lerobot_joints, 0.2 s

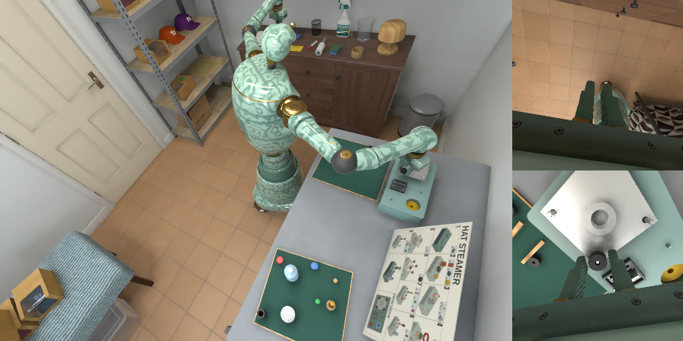R joints 92 85 -84 84 -126 110 -48, 412 -584 109, 0 0 -100, 21 -98 0, 31. L joints 82 84 -48 70 143 -154 -95, 364 659 233, -1 0 -100, 62 -78 -1, 11. Torso joints 322. Base. Camera -218 -971 1072, 4 58 -81, 92 -33 -19
{"right_j1.pos": 91.7, "right_j2.pos": 84.8, "right_j3.pos": -84.2, "right_j4.pos": 83.9, "right_j5.pos": -125.8, "right_j6.pos": 109.6, "right_j7.pos": -48.3, "right_grip.pos": 28, "left_j1.pos": 82.5, "left_j2.pos": 84.4, "left_j3.pos": -47.9, "left_j4.pos": 69.6, "left_j5.pos": 143.1, "left_j6.pos": -153.9, "left_j7.pos": -94.5, "left_grip.pos": 10, "t1.pos": 322.4, "forward.pos": 0.0, "left.pos": 0.0, "turn_left.pos": 0.0}

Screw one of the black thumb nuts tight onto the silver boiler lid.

{"right_j1.pos": 95.2, "right_j2.pos": 84.6, "right_j3.pos": -88.5, "right_j4.pos": 83.7, "right_j5.pos": -125.0, "right_j6.pos": 108.6, "right_j7.pos": -75.2, "right_grip.pos": 28, "left_j1.pos": 82.0, "left_j2.pos": 84.4, "left_j3.pos": -47.8, "left_j4.pos": 69.7, "left_j5.pos": 142.5, "left_j6.pos": -153.0, "left_j7.pos": -95.2, "left_grip.pos": 10, "t1.pos": 324.1, "forward.pos": -0.1, "left.pos": 0.0, "turn_left.pos": 0.0}
